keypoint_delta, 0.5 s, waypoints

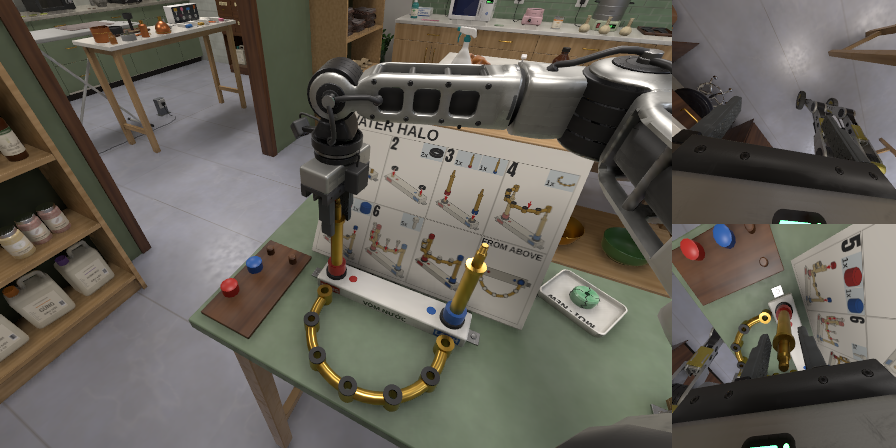R 1 333 388, 0 100 0, 58 0 82, 38. L -536 195 17, 0 100 0, 92 0 39, 110. Base. Head -23 41. Camera 1345, 0 66 75, 100 0 0

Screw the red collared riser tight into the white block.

R500500500523500530478500470 L500500500 B500500500 E501500
